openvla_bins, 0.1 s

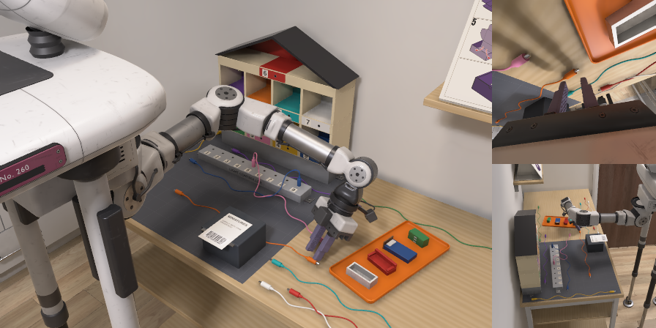R 165 208 1213, -42 85 32, 38 48 -79, 26. Base. Camera 865, -2 -85 -53

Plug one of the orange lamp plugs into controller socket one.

128 129 128 127 114 120 59 128 128 128
